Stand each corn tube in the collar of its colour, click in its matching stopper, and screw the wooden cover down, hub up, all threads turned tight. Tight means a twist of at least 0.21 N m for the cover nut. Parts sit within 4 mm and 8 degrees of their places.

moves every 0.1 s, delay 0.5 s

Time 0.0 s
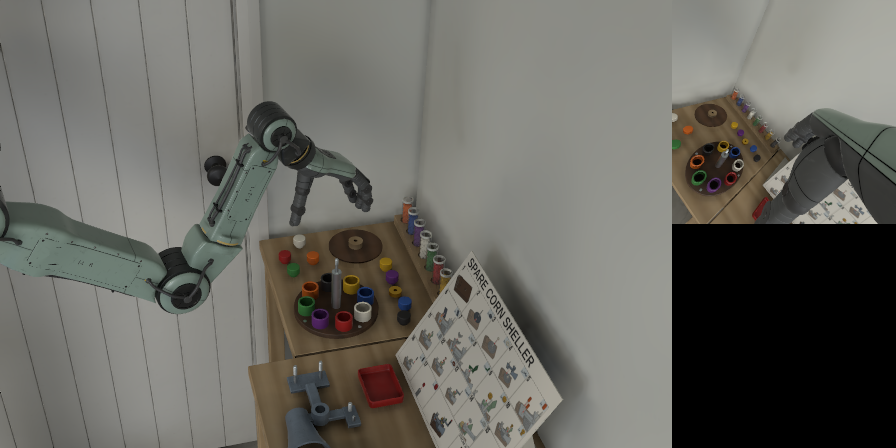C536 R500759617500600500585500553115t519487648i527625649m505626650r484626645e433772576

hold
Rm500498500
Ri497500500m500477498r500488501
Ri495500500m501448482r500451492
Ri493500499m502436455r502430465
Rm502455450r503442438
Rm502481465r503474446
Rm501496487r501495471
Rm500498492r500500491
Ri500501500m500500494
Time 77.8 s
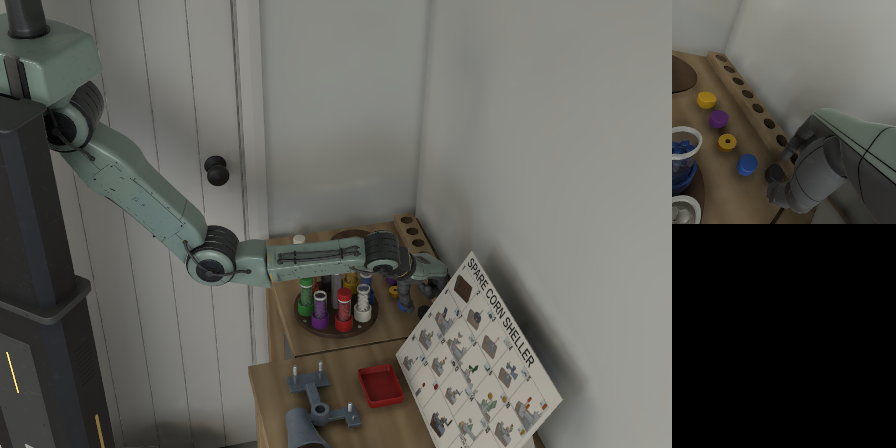C536 R554840642507600507574490567024t520527649i520586650m508552589r486549580e445788617

R503497502496487498500
R503498501495485498500
R503497502495484498500
R502499502495484498500
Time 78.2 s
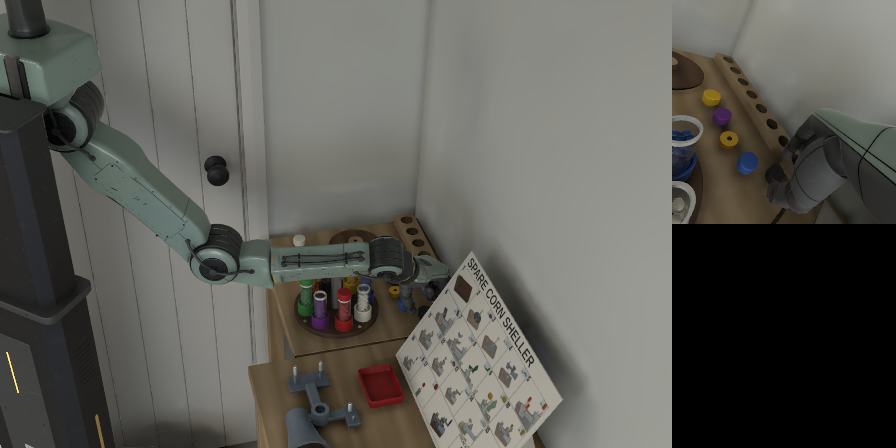C536 R554840642508599506570490571024t520527649i520586650m508552589r486549580e446787616

R502503502496487498500
R502505501498491499500
R501503500499495499500
hold
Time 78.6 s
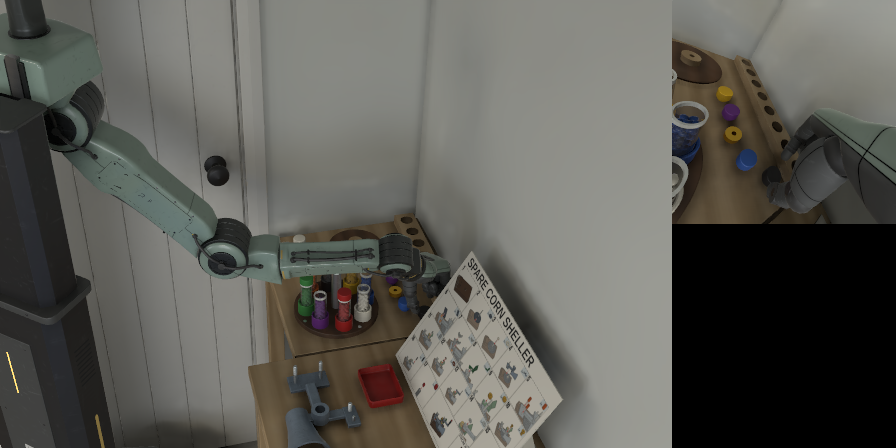C536 R556839643510599501552494585024t520527649i520586650m508552589r486549580e452782616

hold
hold
R500507501
R500513501t500502500i500499500
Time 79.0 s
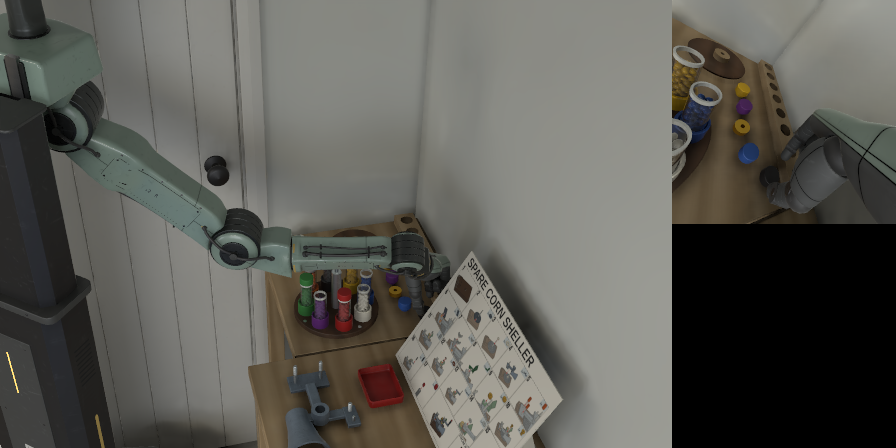C536 R557841643513599499539496592024t520527649i520586650m508552589r486549580e457777616

R500514500t500505500i500495500
R499512500
R499507500t500504500i501495500
Rt500504500i501495500
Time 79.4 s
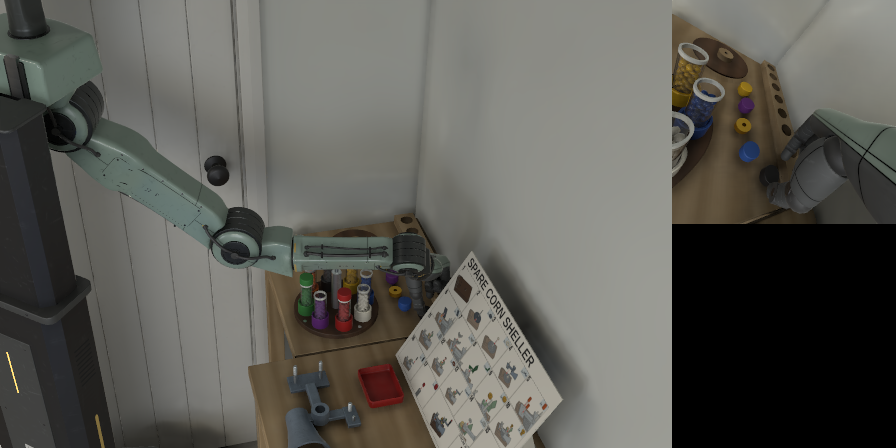C536 R557841643513599499539496592024t520527649i520586650m508552589r486549580e457777616

R500500500t499504500i500495500
Rt499500500i499500500
Rt500505499i500495499m500500499r500500499
R500498500t502511497i502489497m500500496r500500496
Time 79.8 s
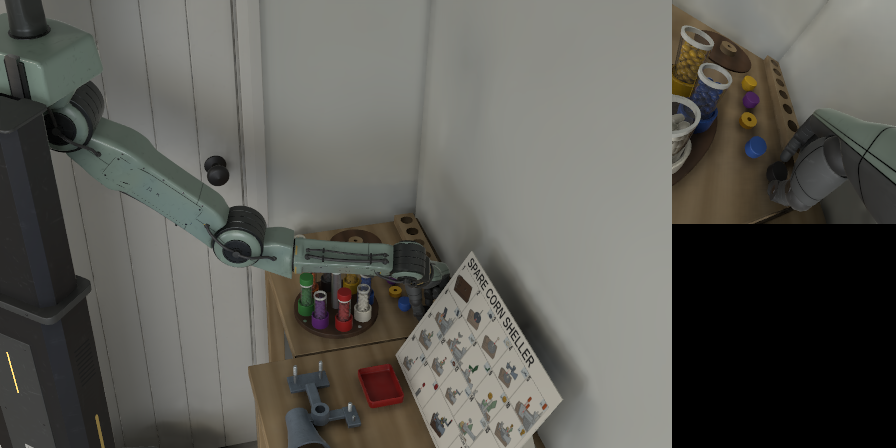C536 R556847643513599499539496592016t520531649i520581650m508552589r486549580e457777616

R499486500t502515496i502485496
R498473501m500500496r500500496
R492465503t501515496i502485496m500500496r500500497
R486463506m500500496r500500497
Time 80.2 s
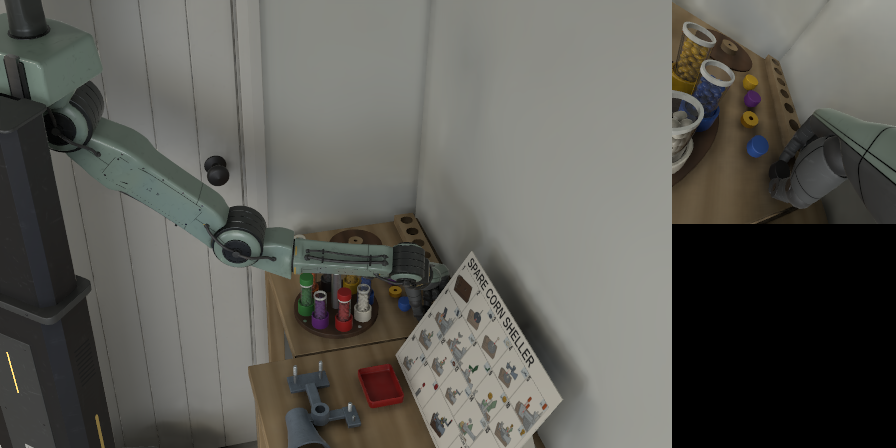C536 R556847643513599499539496592015t519532649i520580650m508552590r486549580e457777616

R481467509500501501500m500500496r500501497
R475473511500502501500m500500496r500501497
R470479513500503501500
R463485516500503501500m500500497r500501497
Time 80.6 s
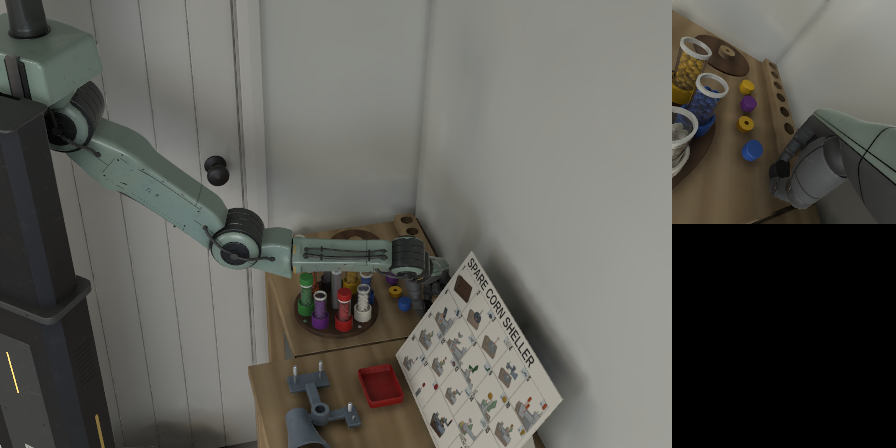C536 R556839644513599499539496592012t520534648i520578650m508552585r486549575e454780617

R457489519500503501500
R455492520500503501500m500501498r500501498
R455494520500503501500
R456495519500504501500
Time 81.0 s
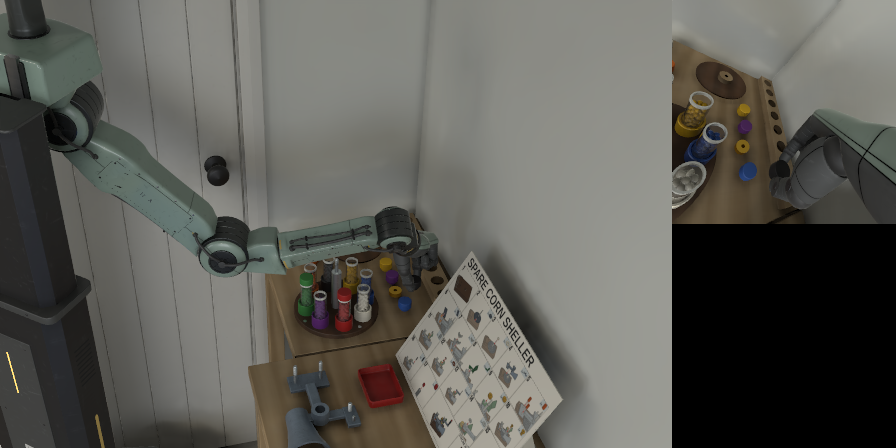C536 R546825648513599498541496591012t519534648i520578650m508553580r486550571e445788619

R455495520500503501500
R455495520500503501500
R459498518500503501500
R472508512
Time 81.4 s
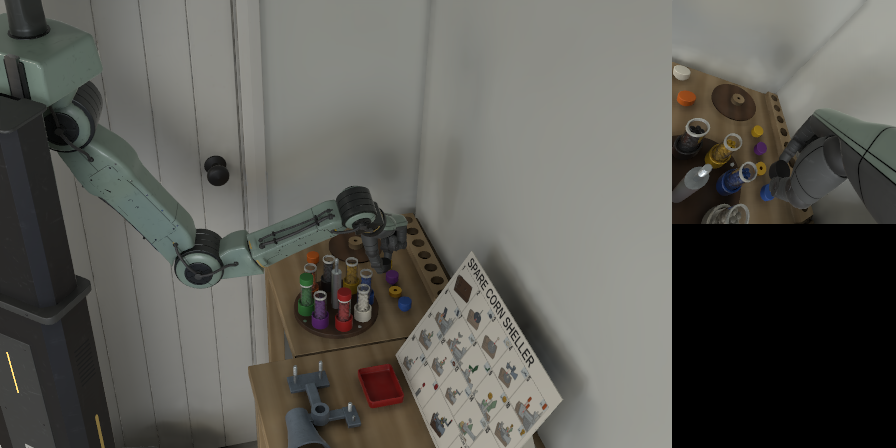C536 R527820656513599498545496589012t519534648i520578650m508553577r486551568e430798622

R485514507500501501500
R495510503
hold
R500501500
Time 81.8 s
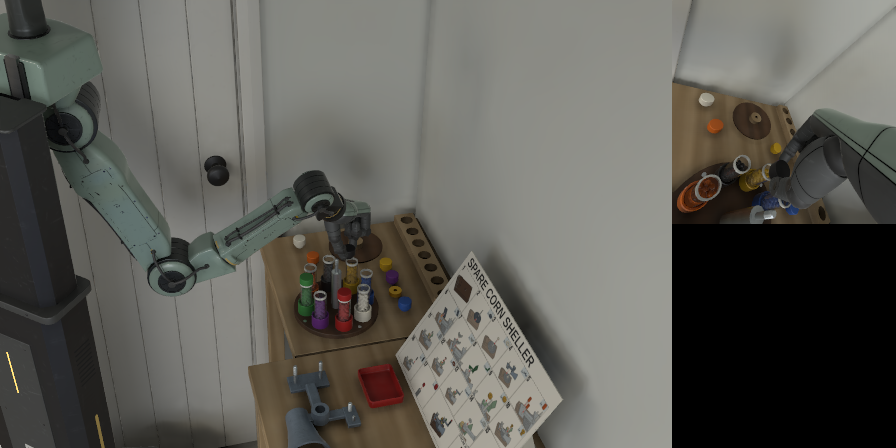C536 R508817664513599497550496586012t519534648i520578650m508553577r486551568e414805625

hold
hold
R500502500t501513497i502486497m500501499r500501499
R501505500t501506499i501494499m500500499
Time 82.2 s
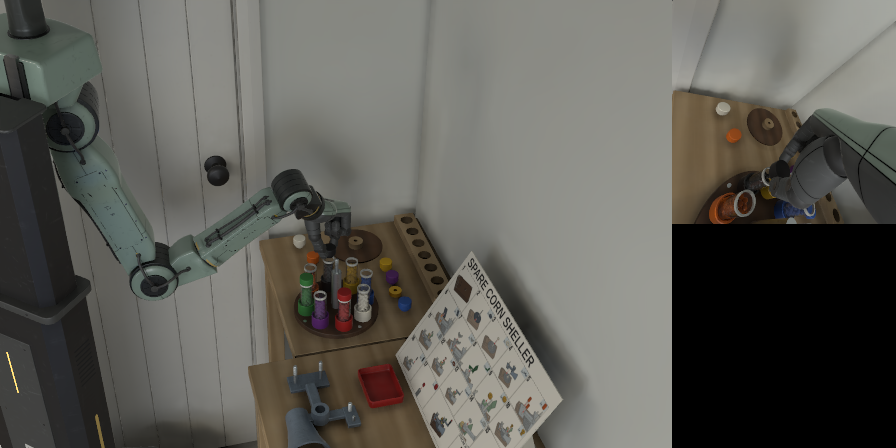C536 R502821667512599496552497586012t519534648i520578650m508553577r486551568e410806625

R501508500t500499500i500500499m500499500r500499500
R500510500i500501500m500499501r500499501
R499507499i500501500m500500501
Rt500500499i500501500
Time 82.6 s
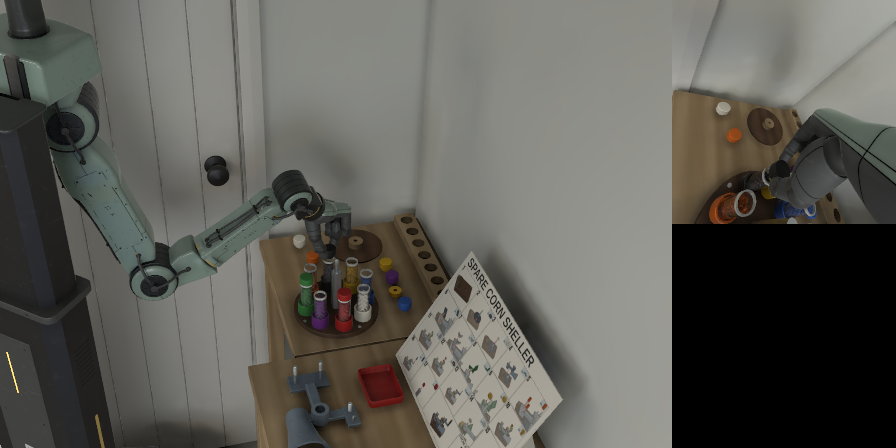C536 R502822667512599496552497586013t519534648i520578650m508554576r486551568e410806625

Rt500498500i500501500
R500498501t500494500i499505500m500500502r500500502
R500487501i499505500m500499506r500498506
R501477502m500500507r500499506
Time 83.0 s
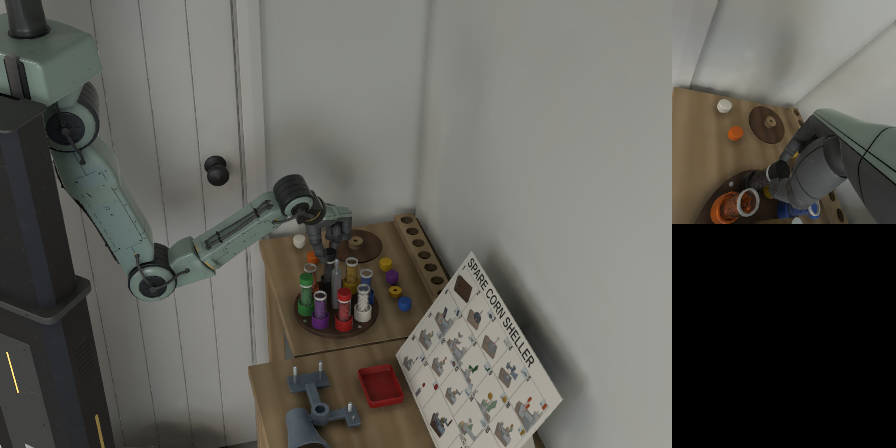C536 R502825667512599496552497586015t519532649i520580650m508553576r486551568e408807624

R507483511m500500507r500499507
R512495520m500500506r500499505
R510503517m500499504r500499504
R504507507m499500503
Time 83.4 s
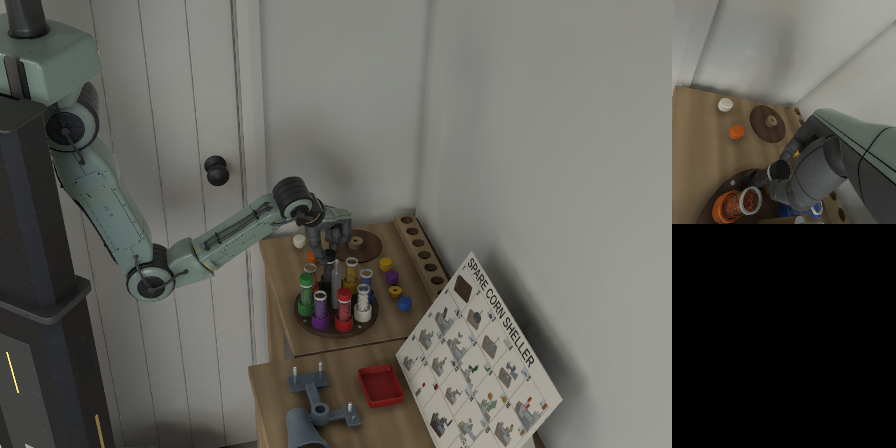C536 R502825667512599496552497586020t519529648i520583650m508553578r486551570e409807624

R500512501
R498516499r500500501
R499516499m500500501
hold
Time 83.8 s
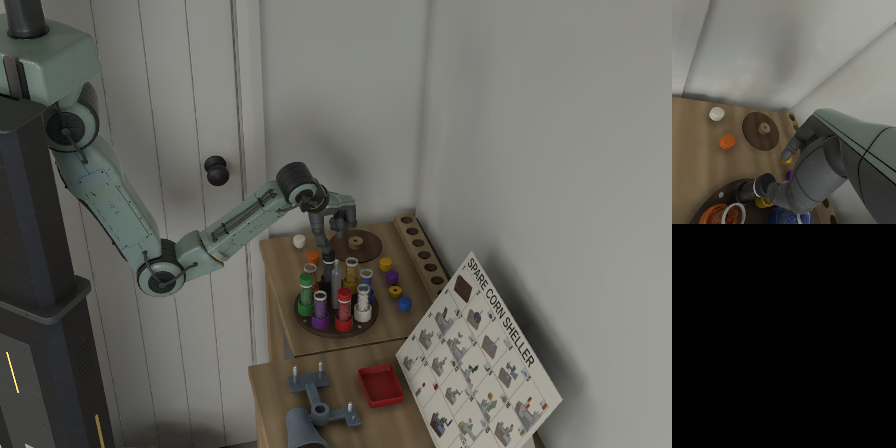C536 R505819672512599496552497586024t519527648i519586650m508552587r486548578e415804627

Rt503497502
hold
Rt504497502
R500508499
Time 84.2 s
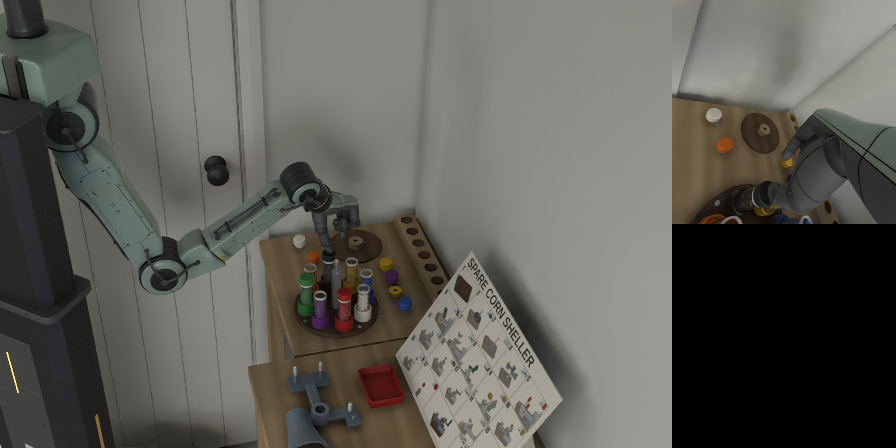C536 R505821673513599496552497586021t517529647i520586650m508552589r486548580e414805627

R500497499t505496502
R499491502502501500500t505495502
R496489506503504500500t501498501
R491496511503509501500t498501499
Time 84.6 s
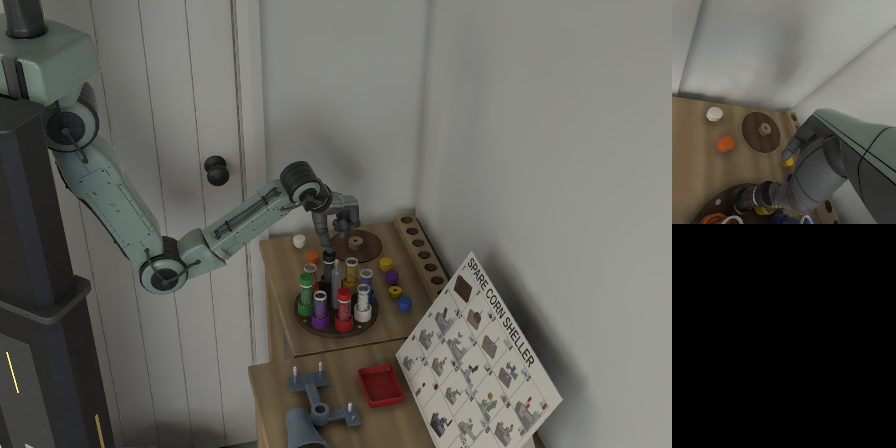C536 R505821673512599495552498586022t517529648i519586650m508552589r486548580e414805628

R487509517503513502500t498502499
R486517522503514502500t498502499
R486519522503515502500
R486518521503515502500
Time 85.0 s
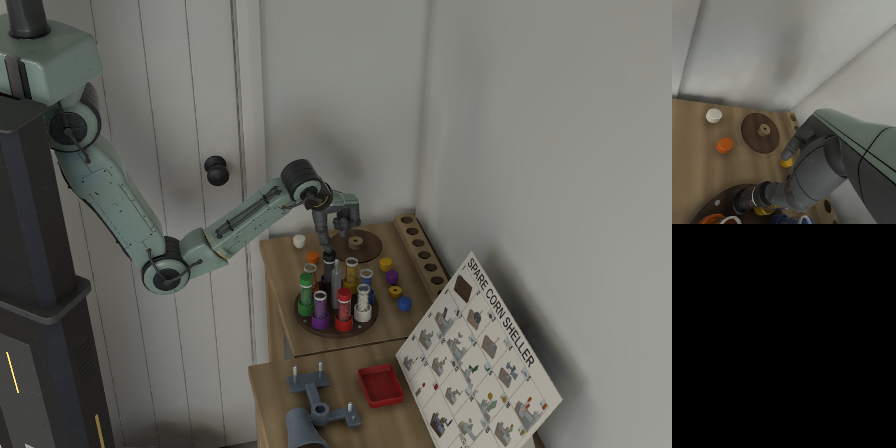C536 R505819674511599496553497585026t522524650i519586650m508552589r486548580e415805628

R486518520503515502500
R487520518502514502500
R490523515502511502500
R493524510502507502500
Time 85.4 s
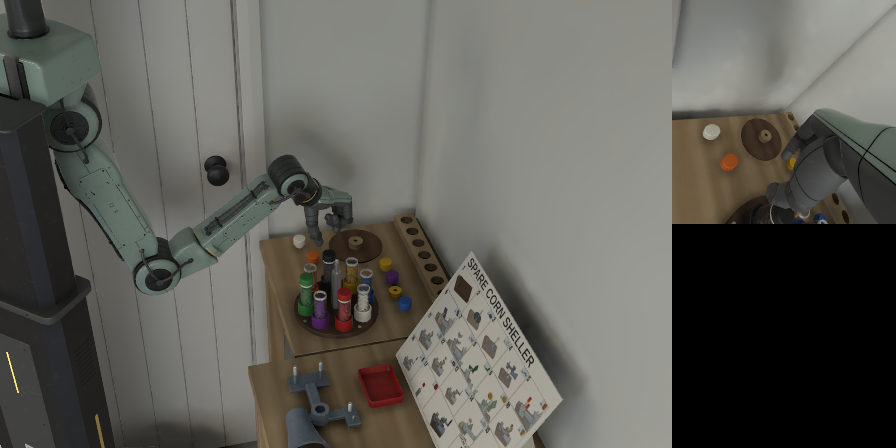C536 R499824683507600499571496570024t520526649i519586650m508552589r486548580e406807629

R496524505
R498518502
hold
R500501500
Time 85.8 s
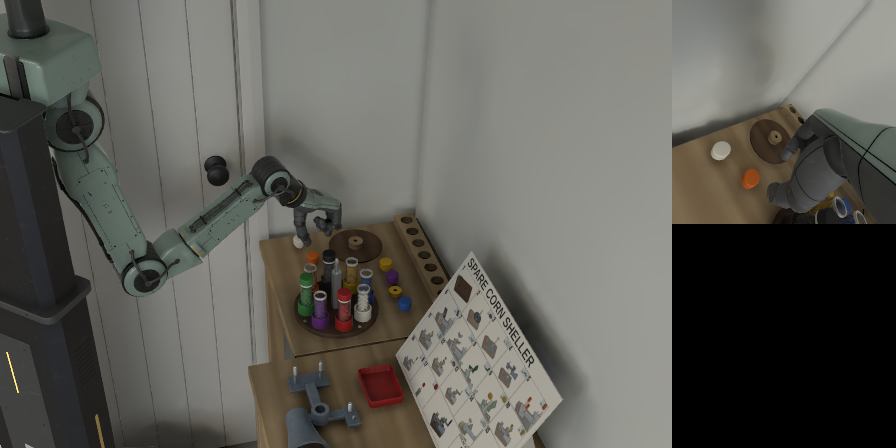C536 R494832691504600501583496555024t519527649i519586650m508552589r486548580e399808629

hold
hold
R501504500
R501510500t500501500i500499500
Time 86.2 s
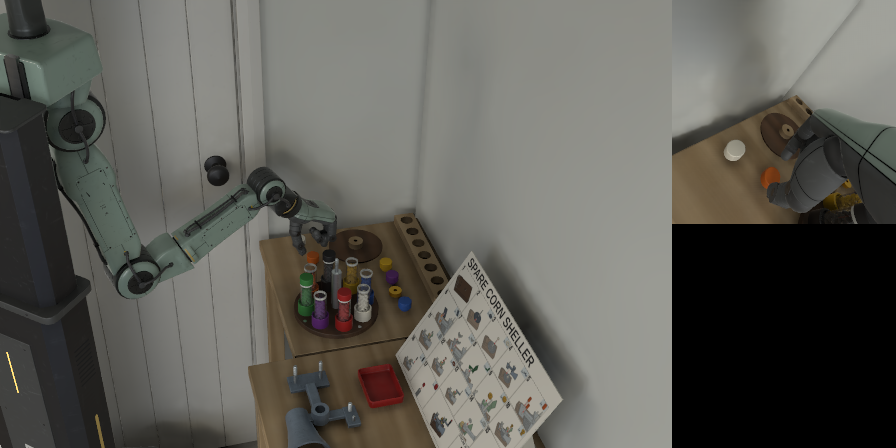C536 R492841693502600502586497552024t519527649i519586650m508552589r486548580e397809628

R500514500t500504500i500495500
R500514500t500506500i501494500
R500510500i501494500
Rt500505500i501494500
Rt500505500i500494500
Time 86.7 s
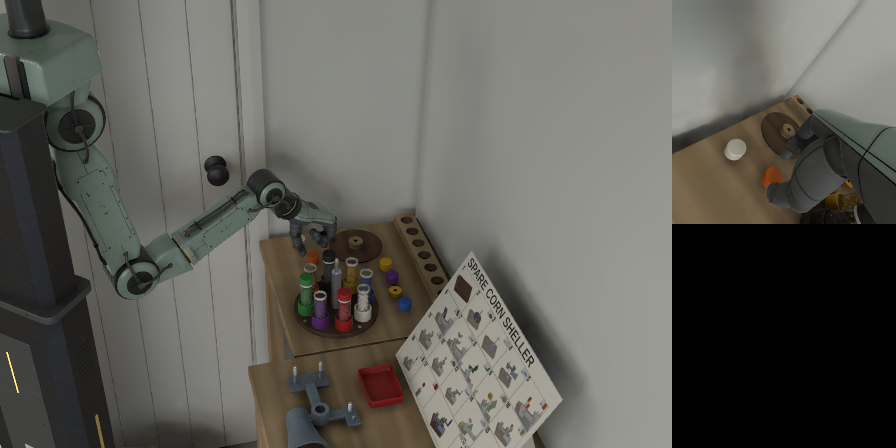C536 R492842693503600502585497552024t519527649i519586650m508552589r486548580e397809628

Rt500501499i500498499
Rt501507498i501493498m500500499r500500498
Rt501513496i502487496m500500496r500500496
R500491500t501516496i502485496
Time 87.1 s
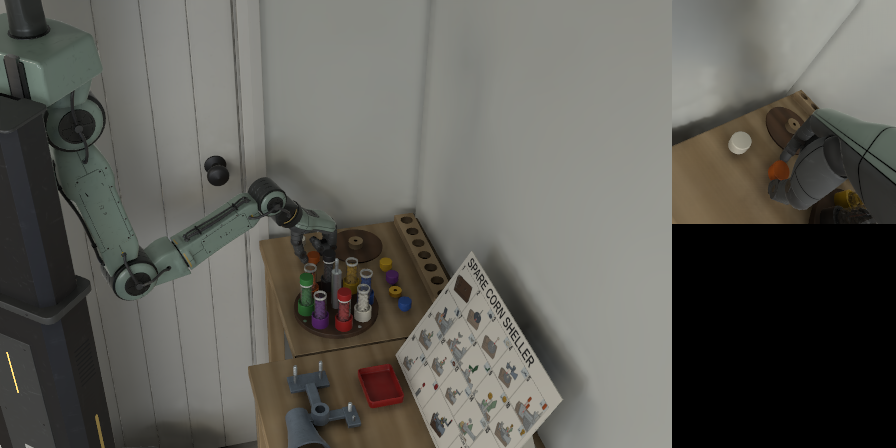C536 R492847693503600502585497552015t520532649i521581650m508552589r486548580e396809628

R500477498m500500496r500500496
R500464493m500500496r500500497
R500457486m500500496r500500497
R499461481500505500500m500500496r500501497
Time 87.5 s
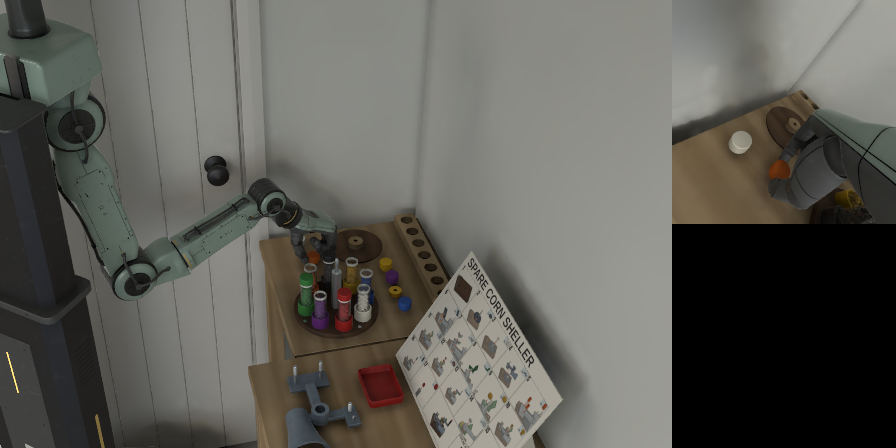C536 R492847693503600502585497552013t520534648i521578650m508552587r486548577e396809628

R499471478499512500500
R499480476499515501500m500500496r500501497
R499484474500517501500
R499487470500518500500m500501497r500501497
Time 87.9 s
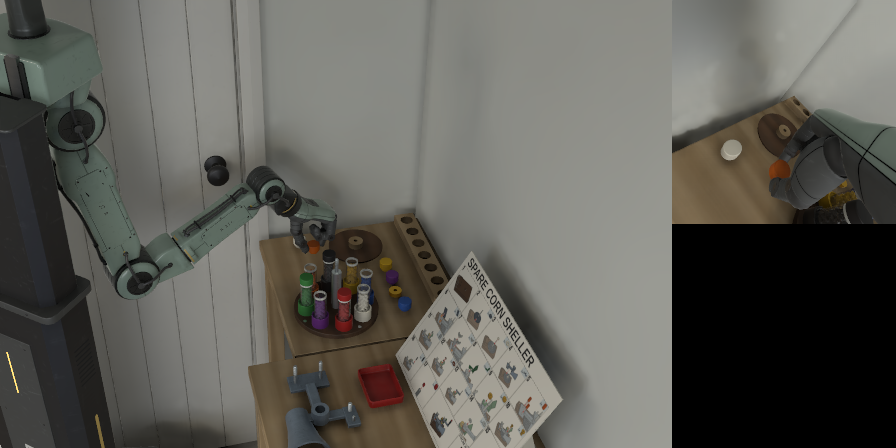C536 R492833690503600502585496552012t519534648i521578650m508552582r486548573e398809628

R499489466499517500500
R499491465499517501500
R499492465499517501500m500501499r500502499
R500500472499514500500
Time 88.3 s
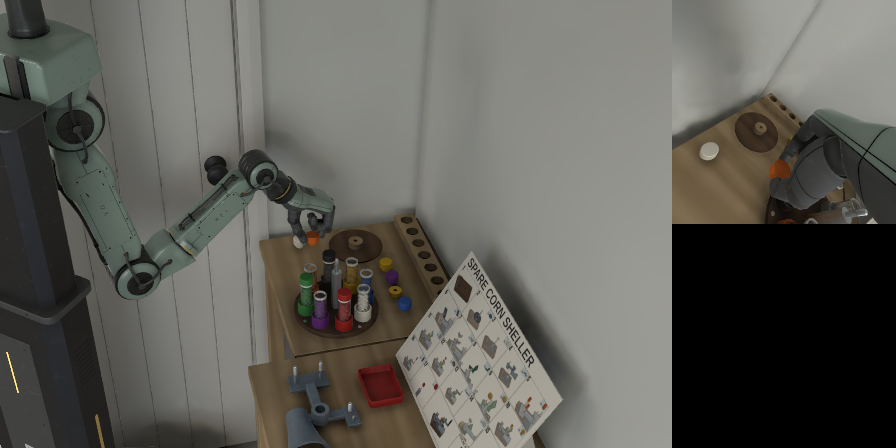C536 R492821677504600502596496529013t519534648i521578650m508552577r486550570e397809627

R500512482499509500500
R500513491
R500506497
hold
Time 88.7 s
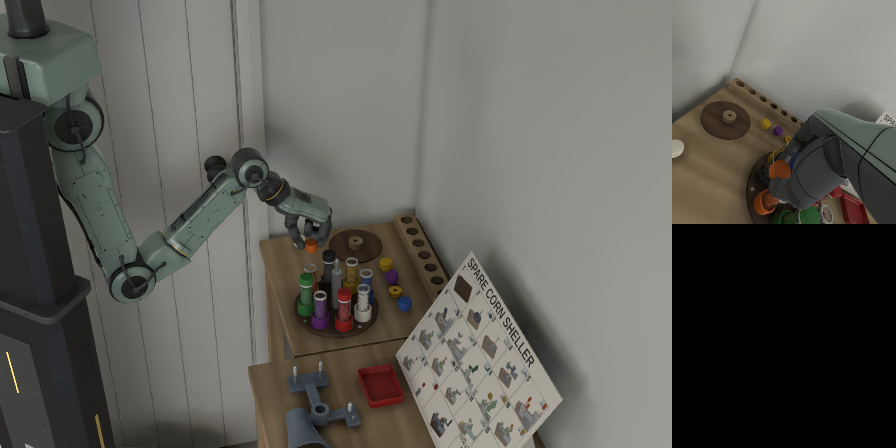C536 R491818664503600501600496507013t519534648i521578650m508554576r486551568e395809625

hold
R499503499t501511497i501490497
R499505499t500503499i500497499
R499508499t500499500i500501500
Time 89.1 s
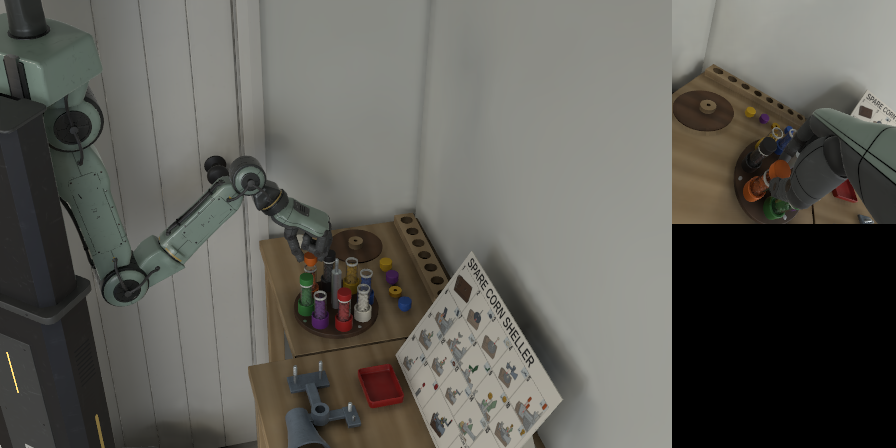C536 R491821659503600500600497499013t519534648i521578650m508554576r486552567e392810624

R500510499
R500507500t500499500
Rt500499500i500501500
Rt500497500i499503500
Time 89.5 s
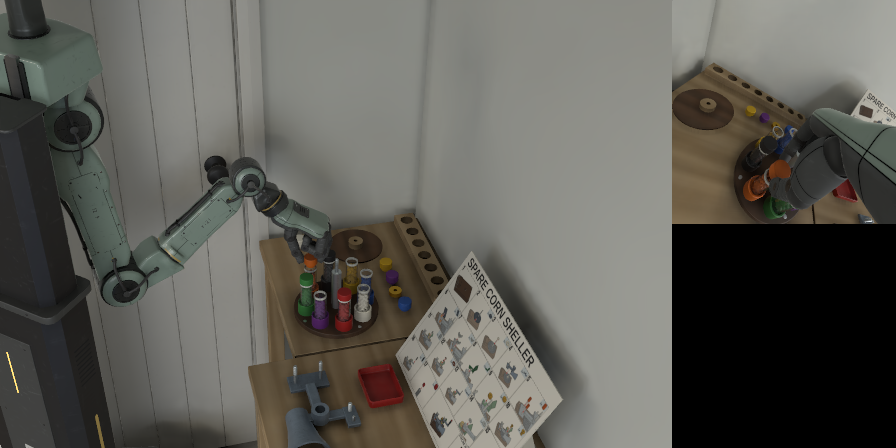C536 R491823658503600500600497499015t519533648i520579650m508554576r486552567e392810623

R500498500t500494500i499506500m500499505r500498504
R500487500t500495500m500499507r500499506
R503477500m500500507r500499506
R514483500m500501505r500499506
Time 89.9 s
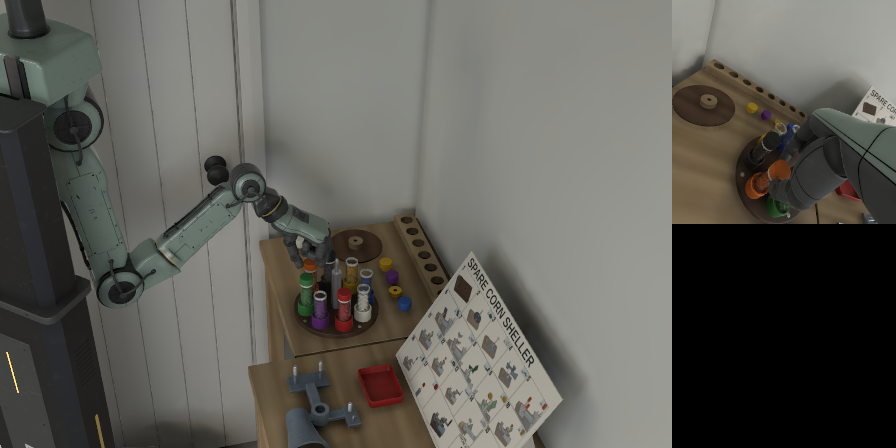C536 R491825658503600500600497499017t519532648i520580650m508554576r486552567e390810623

R524495499m500501504r500499505
R519503500r500498505
R508507500m500500503
R501512500t500501500
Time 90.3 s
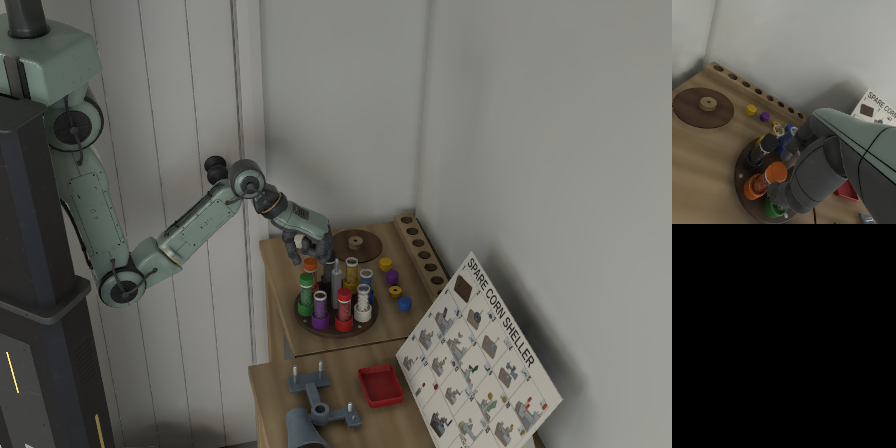C536 R492820658504600500600496499024t519526648i519586650m508553582r486551573e393810624

R498515500
R498515500m500499502
Rt501499501
hold
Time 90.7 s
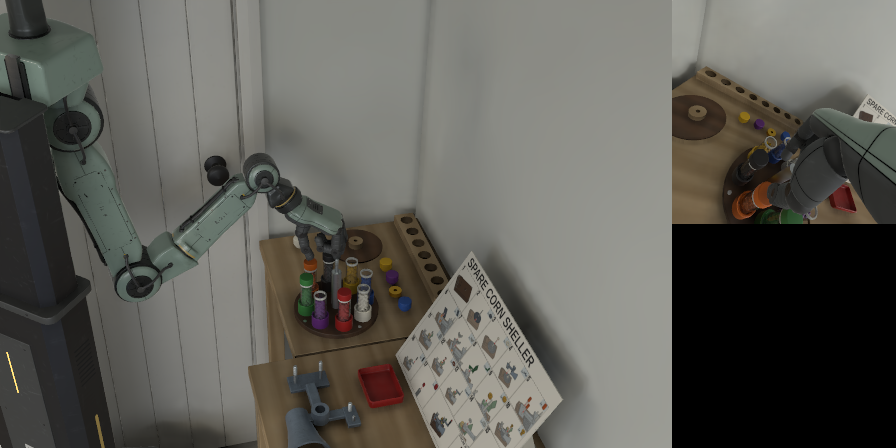C536 R499820658503600500600497499025t519526648i519586650m508554586r486548579e399809626

Rt501497502m500500501
R499513500499501499500
R499504500
R500494501
